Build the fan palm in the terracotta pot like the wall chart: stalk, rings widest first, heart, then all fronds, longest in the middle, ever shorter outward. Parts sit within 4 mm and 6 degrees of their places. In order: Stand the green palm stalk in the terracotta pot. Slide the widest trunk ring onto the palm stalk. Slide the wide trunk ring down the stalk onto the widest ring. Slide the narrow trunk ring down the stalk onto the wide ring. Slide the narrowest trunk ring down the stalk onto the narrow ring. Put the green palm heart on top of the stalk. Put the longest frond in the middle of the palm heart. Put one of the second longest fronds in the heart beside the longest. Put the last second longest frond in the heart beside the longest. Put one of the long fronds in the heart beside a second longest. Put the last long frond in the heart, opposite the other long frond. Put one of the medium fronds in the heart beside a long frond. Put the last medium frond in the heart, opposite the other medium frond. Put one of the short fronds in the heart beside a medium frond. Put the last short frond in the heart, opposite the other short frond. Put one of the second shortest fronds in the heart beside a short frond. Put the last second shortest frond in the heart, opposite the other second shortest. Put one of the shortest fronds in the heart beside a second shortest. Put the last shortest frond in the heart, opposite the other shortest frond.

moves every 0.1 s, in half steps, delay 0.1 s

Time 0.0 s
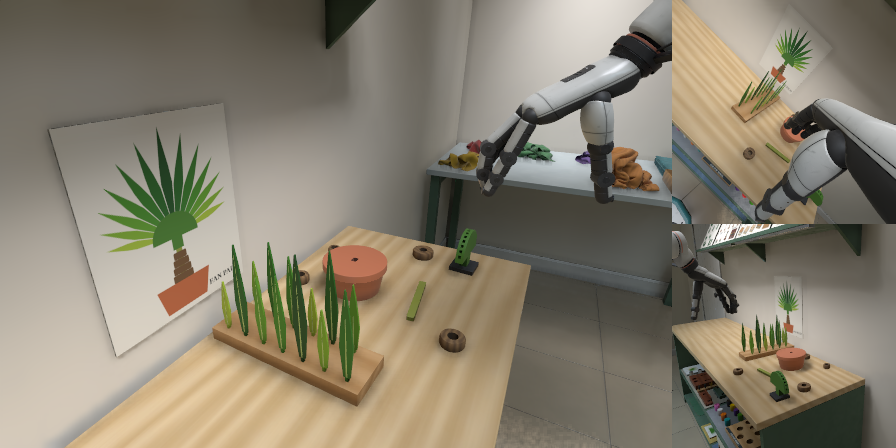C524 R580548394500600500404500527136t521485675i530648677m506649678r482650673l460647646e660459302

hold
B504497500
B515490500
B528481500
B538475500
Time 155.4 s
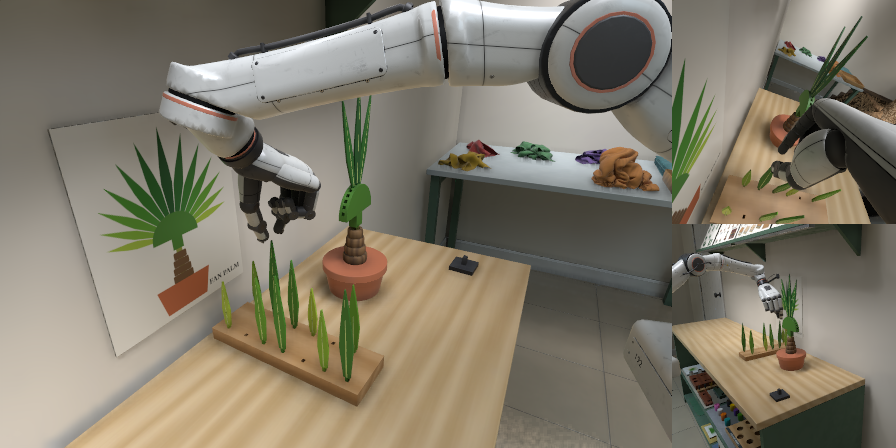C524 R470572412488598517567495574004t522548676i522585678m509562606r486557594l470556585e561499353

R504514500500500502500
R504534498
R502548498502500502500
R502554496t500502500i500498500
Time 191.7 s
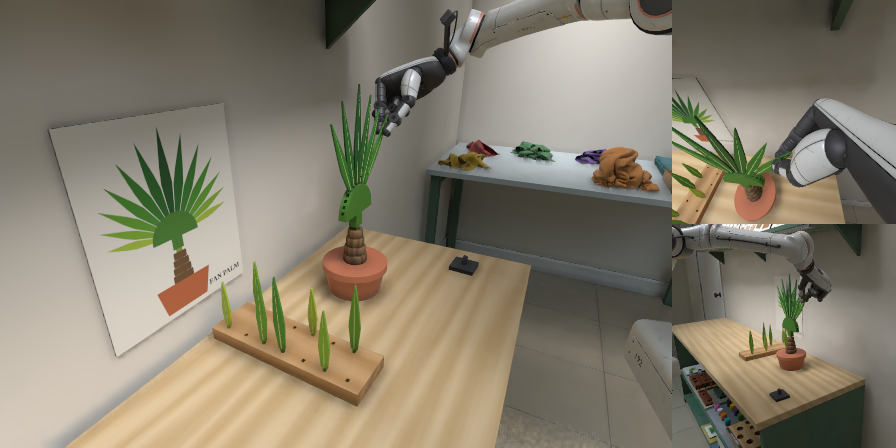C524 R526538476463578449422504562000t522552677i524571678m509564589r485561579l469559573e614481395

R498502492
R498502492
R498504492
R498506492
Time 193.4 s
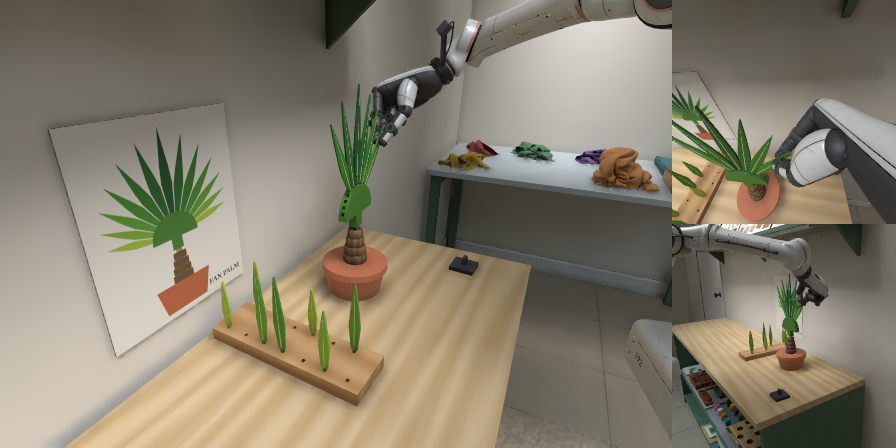C524 R524543473463578449422504562000t522552677i524571678m509564589r485561579l469559573e613480393

Rt500499500i500501500l500500501
Rt500498500l500500501
Rt500498499i500501500l501500500
Rt500499499i499504501l501500500
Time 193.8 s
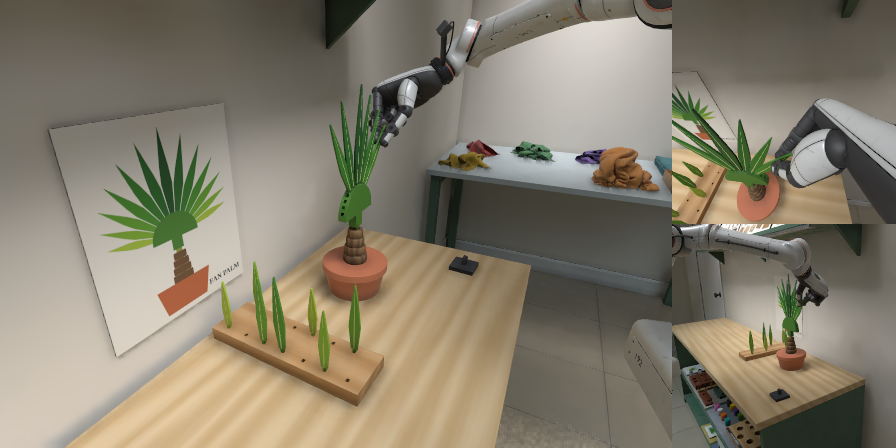C524 R524543473463578449422504562000t521548677i524570677m509564589r485561579l468559573e613480393

Rt500497500i498510502m500499503r500499502l501499501
Rt500495500i497519502m500499508l500499502
Ri497519502m500499508r501497508l501496505
Rt500499500m500499506r500498506l501497508
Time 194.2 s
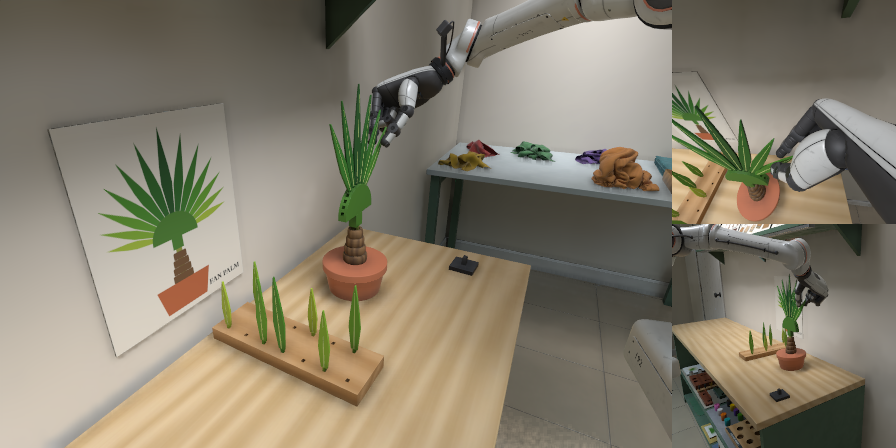C524 R524543473463578449422504562007t521544677i522581680m509563595r485560581l468558574e613480393

Rt500503500i500499499m500500503r500499504
Rt500505500m500500503r500498505l501500505
R502494498i501497499m500500503
R506474506i500500499m499500503r500499504l501500503
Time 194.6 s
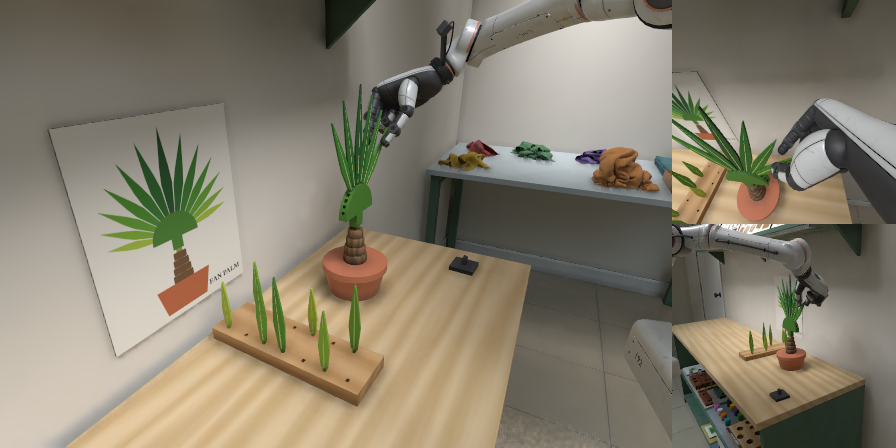C524 R524543473463578449422504562007t521546677i522585679m509563599r486557588l469555582e613480393

R511452513m499500503r500500503
R515438515500502498500m500500503r500501502
R517442509500504494500r500501502
R520456495499510486500m500499502
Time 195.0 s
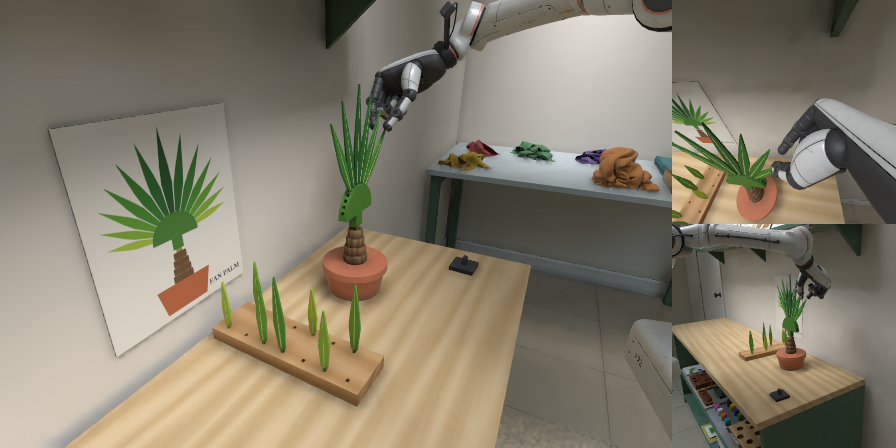C524 R526533476464578449423505563005t521548677i522585678m509563604r486556593l470555585e614481394

R523474479499518476500
R524484464500522470500
R523490458500522468500
R521494453500522468500
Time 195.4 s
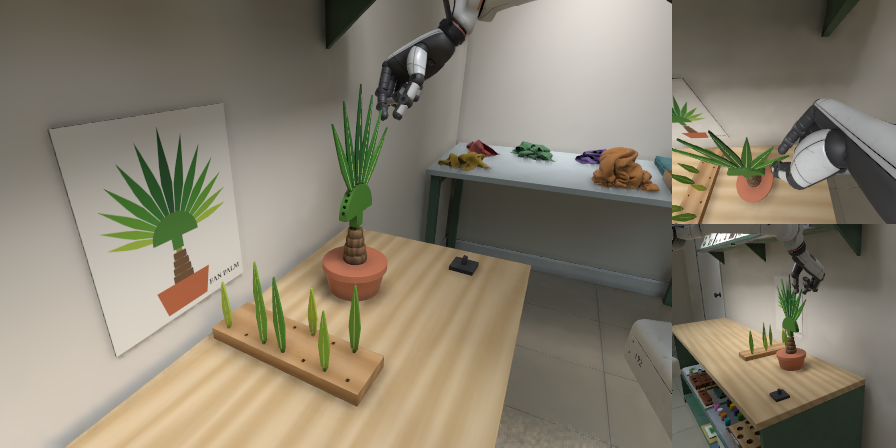C524 R530529473470583453432516572004t521548677i522585678m509562605r486557594l470555585e615474387

R517498447500522468500
R506502437502522468500
R498506434502522470500
R490508433502520472500
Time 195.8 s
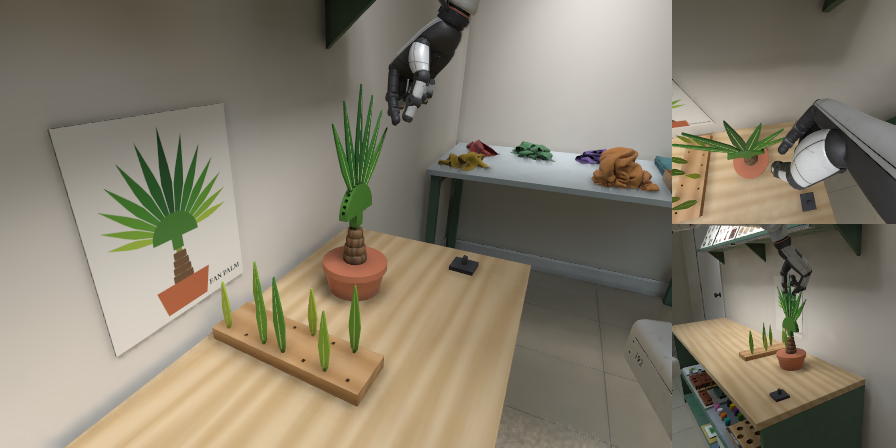C524 R535529460482589458455531584004t521548677i522585678m509562605r486557594l470555585e616467373

R484512431502518474500
R477516427502518474500
R473518426504518476500
R469520426505520478500
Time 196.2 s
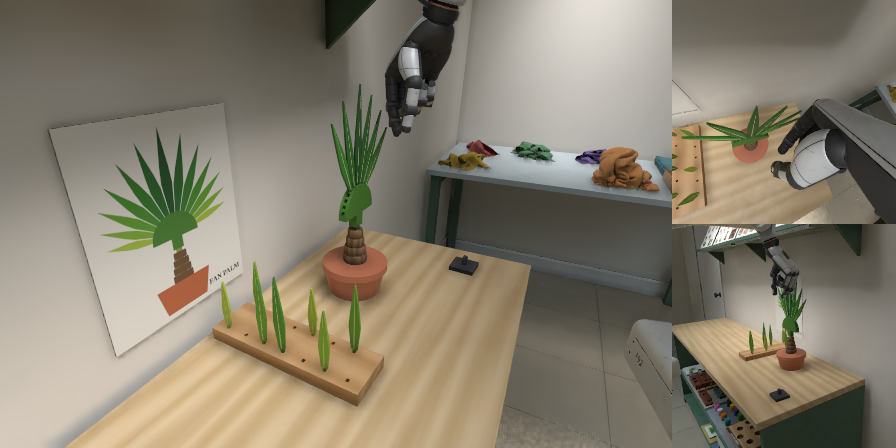C524 R532533446493592462475535590004t521548677i522585678m509562605r486557594l470555585e615463363

R467522426505520480500
R461526424507520480500
R457528423509520479500
R451530419511522481500
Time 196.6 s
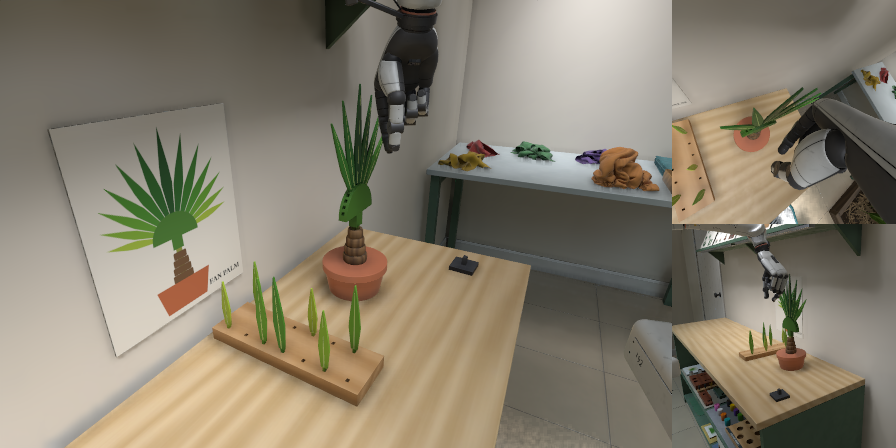C524 R525538430501595468495532595004t521548677i522585678m509562605r486557594l470555585e613462357

R447534417511524481500
R441540416513526483500
R433546416517528483500
R427550420517528485500
